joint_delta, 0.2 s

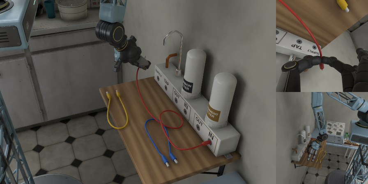R joints -27 63 -8 134 162 54 90, 555 216 1007, 48 36 -80, -64 77 -4, 0, tips 0 -14 158, 30 111 167, 0 6 161, -30 115 165. Torso joints 848. Camera 329 -821 1649, 16 78 -60, 98 -20 0

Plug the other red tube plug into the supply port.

R462497478478502429609501t500512493i500498502m500480486r500501499
